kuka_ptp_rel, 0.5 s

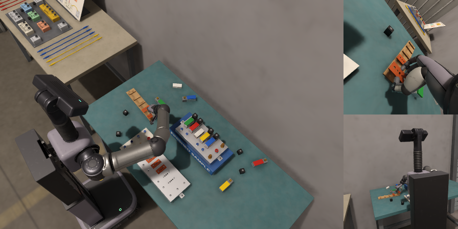R joints 93 21 63 76 -45 -41 -61, 512 61 881, 0 0 -100, -3 100 0, 12, tips 15 22 90, 14 56 92, 6 37 56, -8 34 50. Torso joints 798. Base. Camera 66 -663 2323, 33 39 -86, 81 -59 4

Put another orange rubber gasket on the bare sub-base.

PTP_REL {A1 6.01, A2 25.22, A3 -3.95, A4 19.43, A5 -4.43, A6 -3.87, A7 -6.32}
GRIP(0.0)
SET_middle({middle_x 0.0, middle_y 1.0, middle_z -1.8})
SET_ring({ring_x 0.0, ring_y 1.0, ring_z -3.7})
SET_torso({t1 1.9})
